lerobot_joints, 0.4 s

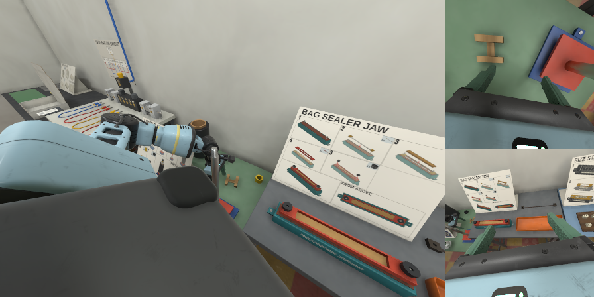R joints 83 68 0 125 -84 96 20, 407 -338 592, 72 40 -57, 49 -87 1, 110. L joints 60 80 -64 101 -95 56 -42, 405 457 87, 11 -19 -98, -86 -50 0, 96. Torso joints 445. Base. Head 54 39. Camera 142 69 669, 46 63 -63, 81 -59 0
{"right_j1.pos": 83.3, "right_j2.pos": 67.9, "right_j3.pos": -0.3, "right_j4.pos": 124.5, "right_j5.pos": -83.7, "right_j6.pos": 95.8, "right_j7.pos": 20.4, "right_grip.pos": 100, "left_j1.pos": 59.8, "left_j2.pos": 79.7, "left_j3.pos": -64.5, "left_j4.pos": 101.1, "left_j5.pos": -95.1, "left_j6.pos": 56.5, "left_j7.pos": -41.9, "left_grip.pos": 87, "t1.pos": 444.8, "forward.pos": 0.0, "left.pos": 0.0, "turn_left.pos": 0.0, "pan.pos": 53.9, "tilt.pos": 38.9}

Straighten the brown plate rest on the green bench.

{"right_j1.pos": 82.7, "right_j2.pos": 67.9, "right_j3.pos": 0.0, "right_j4.pos": 124.6, "right_j5.pos": -83.8, "right_j6.pos": 95.6, "right_j7.pos": 20.3, "right_grip.pos": 100, "left_j1.pos": 69.4, "left_j2.pos": 65.3, "left_j3.pos": -66.9, "left_j4.pos": 83.7, "left_j5.pos": -105.2, "left_j6.pos": 71.9, "left_j7.pos": -34.9, "left_grip.pos": 87, "t1.pos": 445.7, "forward.pos": -0.1, "left.pos": 0.1, "turn_left.pos": 0.0, "pan.pos": 53.9, "tilt.pos": 38.9}
